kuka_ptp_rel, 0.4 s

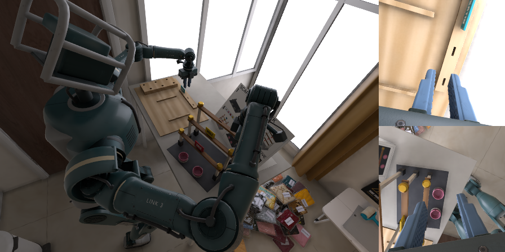R joints 117 44 -91 92 110 -106 97, 458 -218 379, 1 0 -100, -71 -70 0, 41. L joints 84 62 -89 73 -91 86 -66, 510 453 143, -1 -1 -100, 97 22 -1, 19. Torso joints 396. Base. Camera 158 -492 869, 26 62 -74, 95 -31 8

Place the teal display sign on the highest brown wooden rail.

R: PTP_REL {A1 0.01, A2 0.03, A3 0.00, A4 0.05, A5 0.01, A6 0.00, A7 0.02}
L: PTP_REL {A1 -4.80, A2 -2.42, A3 0.29, A4 -17.73, A5 1.20, A6 -4.97, A7 -17.09}
